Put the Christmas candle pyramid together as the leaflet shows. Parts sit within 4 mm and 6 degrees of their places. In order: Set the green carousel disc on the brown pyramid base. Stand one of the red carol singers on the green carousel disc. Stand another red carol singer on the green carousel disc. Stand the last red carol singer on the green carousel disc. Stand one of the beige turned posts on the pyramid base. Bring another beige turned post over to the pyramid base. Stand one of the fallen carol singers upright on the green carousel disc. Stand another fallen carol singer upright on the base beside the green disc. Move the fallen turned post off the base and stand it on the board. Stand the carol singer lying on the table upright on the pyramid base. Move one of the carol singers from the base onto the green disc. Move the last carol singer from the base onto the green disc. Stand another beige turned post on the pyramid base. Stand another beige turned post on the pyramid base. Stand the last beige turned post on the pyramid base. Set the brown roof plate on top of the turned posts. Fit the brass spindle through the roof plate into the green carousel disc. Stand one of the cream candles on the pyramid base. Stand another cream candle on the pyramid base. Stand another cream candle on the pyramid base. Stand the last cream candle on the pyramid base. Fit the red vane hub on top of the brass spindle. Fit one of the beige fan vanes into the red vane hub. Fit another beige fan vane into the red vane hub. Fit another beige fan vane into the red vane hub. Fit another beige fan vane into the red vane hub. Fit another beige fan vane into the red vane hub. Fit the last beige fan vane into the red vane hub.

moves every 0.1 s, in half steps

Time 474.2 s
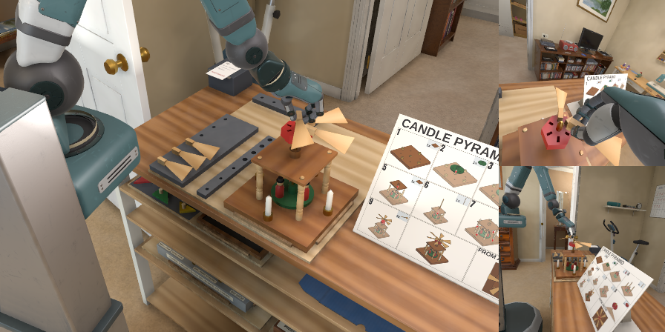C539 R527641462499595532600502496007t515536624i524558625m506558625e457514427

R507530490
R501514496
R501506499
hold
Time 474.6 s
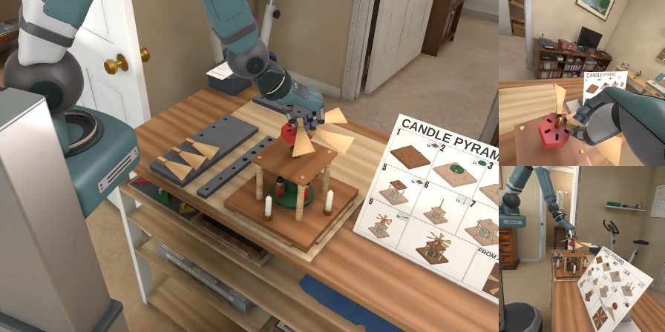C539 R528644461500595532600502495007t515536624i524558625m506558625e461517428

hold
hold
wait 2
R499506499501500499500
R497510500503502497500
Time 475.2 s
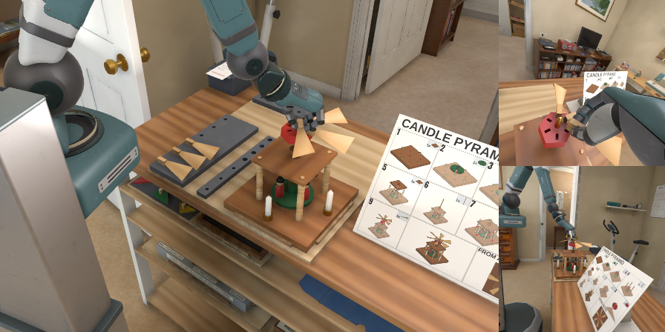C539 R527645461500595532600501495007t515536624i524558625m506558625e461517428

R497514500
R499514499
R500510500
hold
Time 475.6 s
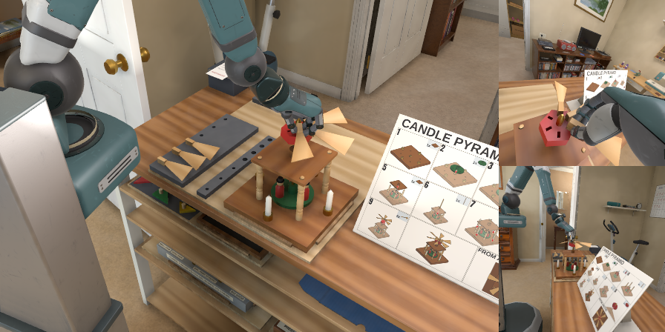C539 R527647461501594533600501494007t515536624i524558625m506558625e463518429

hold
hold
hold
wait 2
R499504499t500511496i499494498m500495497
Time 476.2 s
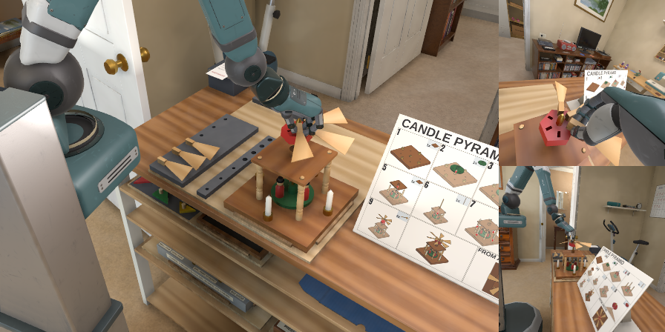C539 R527647461501594533600501494007t515536624i524558625m506558625e463518429

R499506499t500508498i499495499m500496498
R500508500t500506498i499496499m500497499
R501508501497498500500t500505499i499497499m500497499
R506506503489486500500t500505499
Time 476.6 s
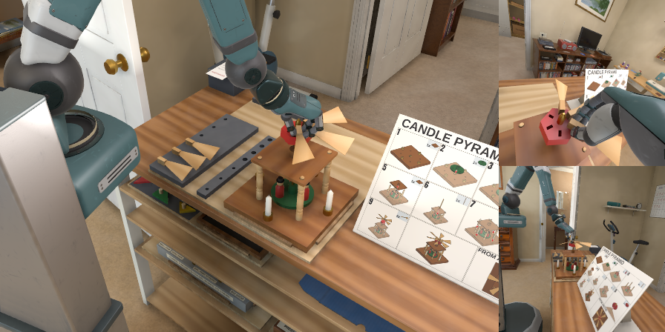C539 R527649461500595531600501496008t514535624i524557625m506558625e465519430

R509502505477472501500t500504499i500498499m500498499
R512500508469462498500
R514500508467456494500
R513500510466452493500t500504499i499499500
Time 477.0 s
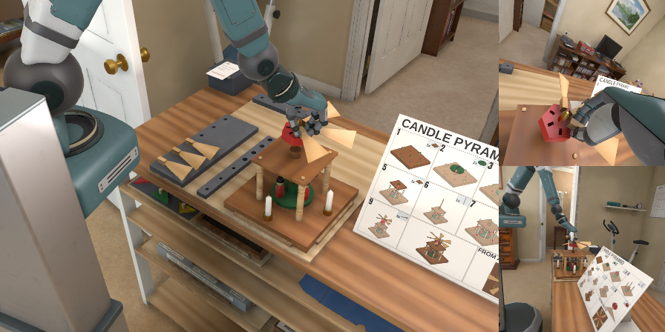C539 R530649461497599510597500523009t514534625i524557625m507559625e465520430

R512500511466448490500
R512500514467446485500
R510500515467446483500t501503499m500499499
R508500515468446478500
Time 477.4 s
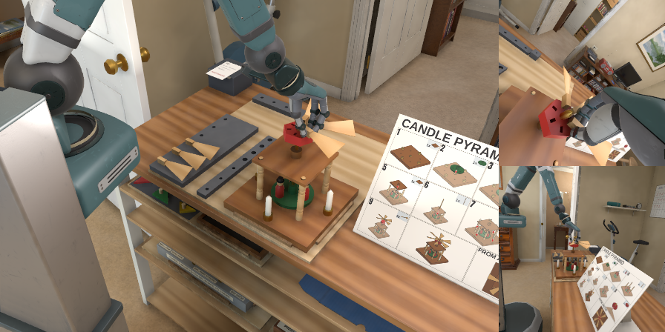C539 R533649463509599487582501558009t515534624i523558626m507559625e466521432

R505500515471446475500
R503500514472450471500m500499500
R502500513474454470500t500503499
R500502511476460470500
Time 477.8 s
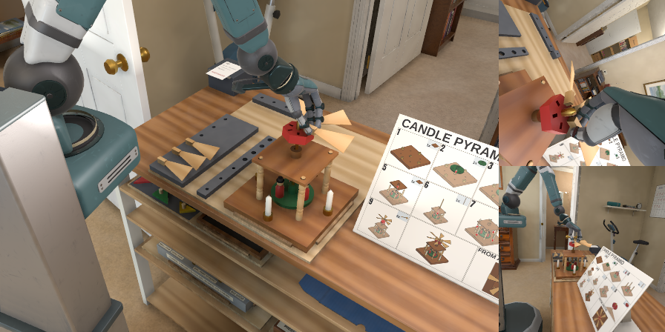C539 R534649465535590475557500582009t515534624i523558626m507559625e466521435

R498502511482466472500
R497502506488478481500
R499502501
hold
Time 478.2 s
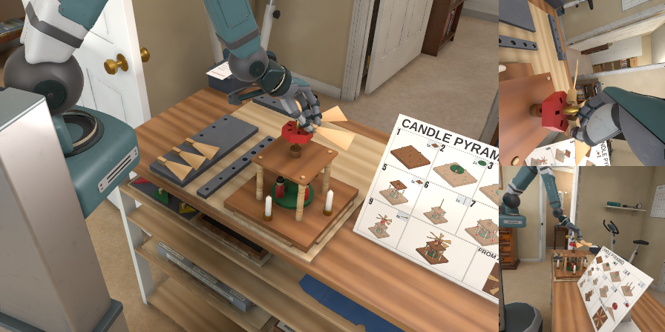C539 R535649467549584475546500589009t515534624i523558626m507559625e466522436

hold
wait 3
Rt500502500i500499500
Rt500499500i500501500
Rt500498500i500502500m500502500
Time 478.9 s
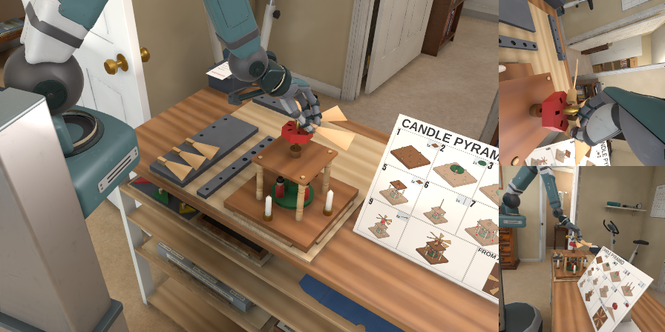C539 R535649467548584475546500589010t515533625i523559626m507559625e466522436

Rt500496500i500504500m500504500
Rm500504500
Rt500498500
hold
Ri500501500
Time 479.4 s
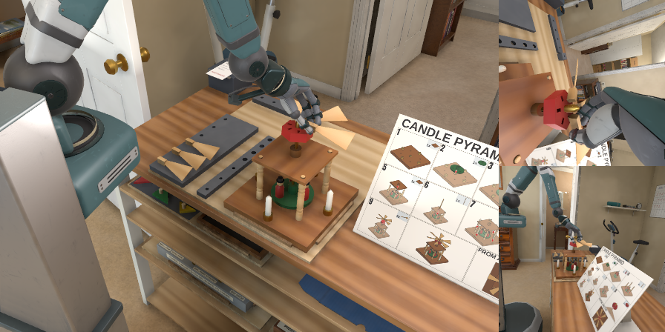C539 R535649467548584475546501589017t515530624i523563626m507563625e466522436

R500500500
R500498500
R500496500
R501496499
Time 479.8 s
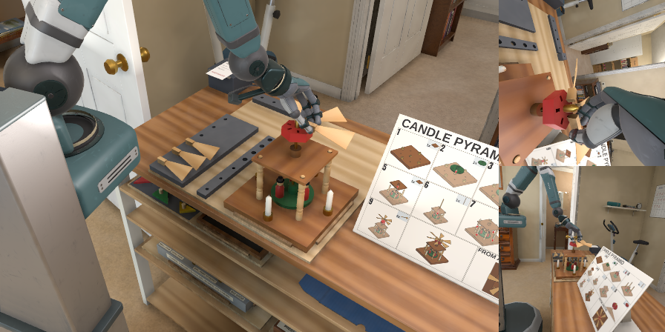C539 R534648467548584475546501589018t515530624i523563626m507563625e466522436

Ri500501500
hold
hold
hold
R500490500t500498500i500502500m500503500
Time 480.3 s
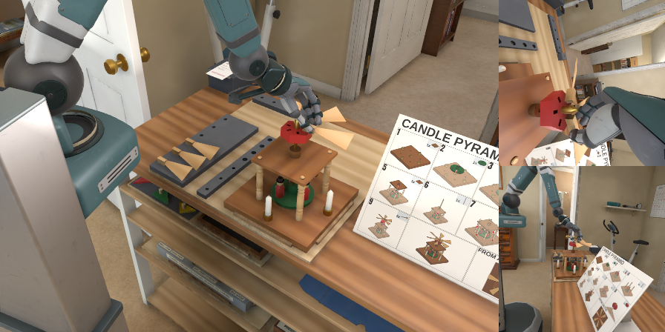C539 R535648467548584475546501589018t515530624i523564626m507563625e466522436

R500480500i501501500
R500470500
R496464502
R483456512503500503500
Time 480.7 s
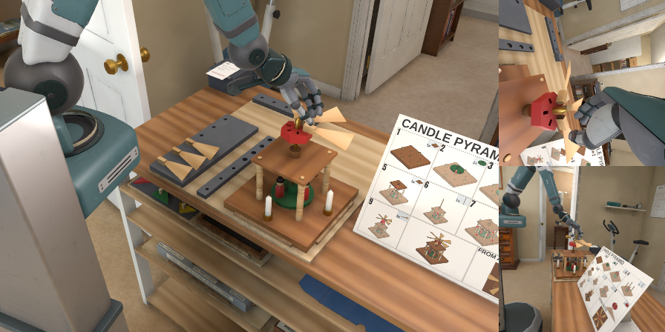C539 R534642467548584475546501589022t515529624i524565626m507566625e462519434

R465458525507500507500
R446478540510502512500
R434504550515504517500
R428528559517504516500
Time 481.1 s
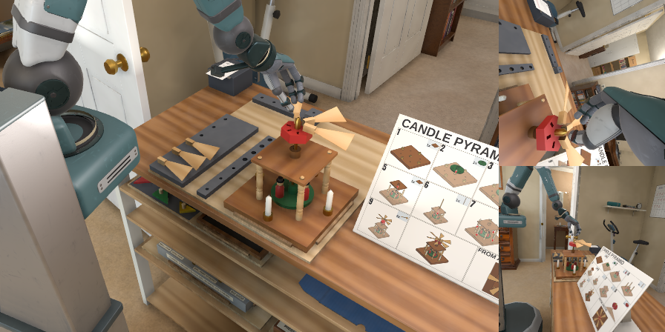C539 R523639475540590481547497588022t515528624i524565626m507566625e454515434

R424544563519504518500
R421554563518504519500
R421558560518504519500
R423558562516504518500
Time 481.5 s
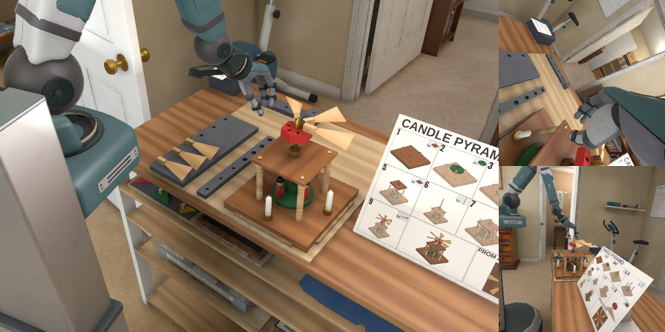C539 R507650488528596492551493586022t515528624i524565626m507566625e455518442

R424560563515504519500
R424562563515504519500
R424562560515504519500
R424562560515504519500
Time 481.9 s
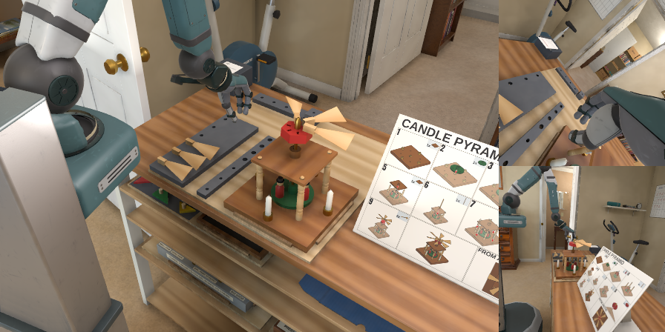C539 R491663500514599501554491584022t515528624i524565626m507566625e457526455

R424562560513504521500
R424562560513504521500
R424564560512504519500
R425564559512504519500
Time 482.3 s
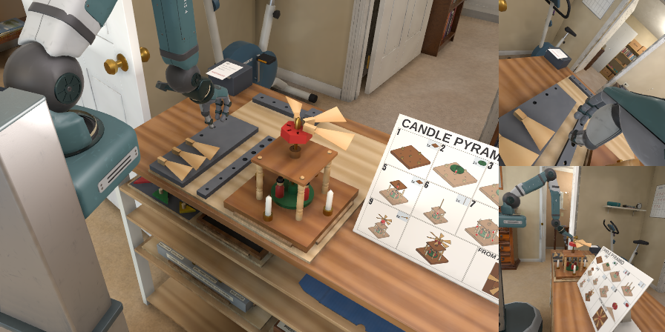C539 R476676512500600510558492581022t515528624i524565626m507566625e456537469

R427566557512504519500
R428568556512506519500
R434570553509506520500
R446568543508504515500
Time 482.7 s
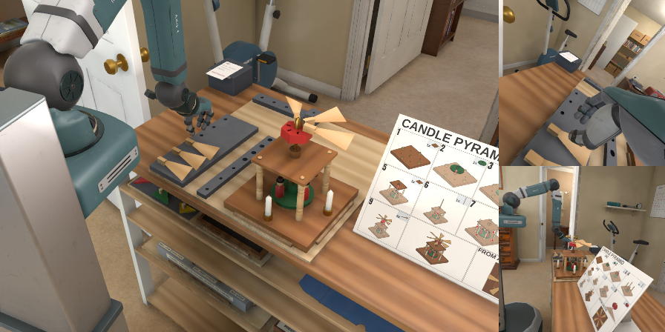C539 R462690524487598517562495578022t515528624i524565626m507566625e451551482

R460562531506502511500
R476552516
R492542506
R499530501
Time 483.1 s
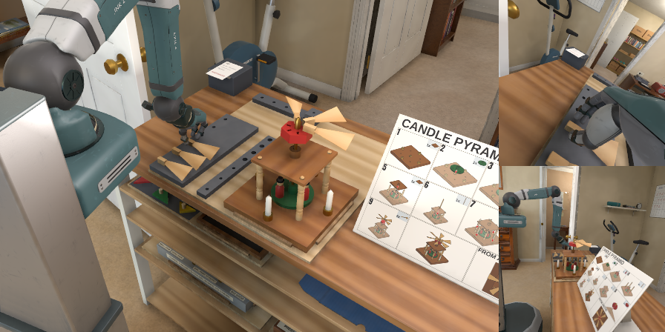C539 R458701527483597519563496578022t515528624i524565626m507566625e450563488

R500518500
R499510499
R500504500
hold
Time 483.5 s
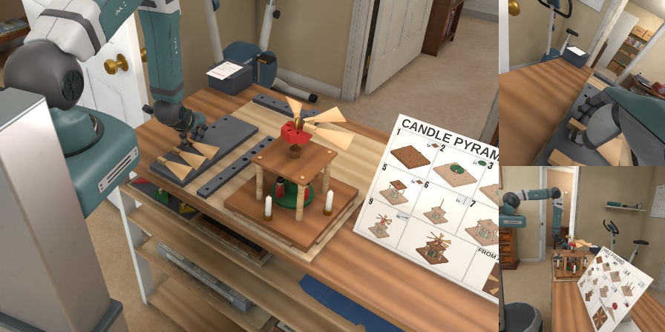C539 R457703527483597519562496578022t515528624i524565626m507566625e450566489

hold
R501500499
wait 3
Rt500506500i500493499m500495500
hold
Ri500494500m500495500
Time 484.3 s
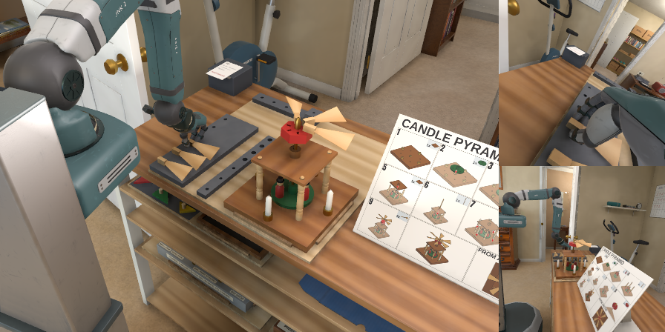C539 R458703527483597519562496578014t515532624i524560625m507562625e450566489

Rt500505500i500495500m500495500
Ri500495500m500495500
Rt500501500i500499500m500499500
Rt501506498i499497499m499498499
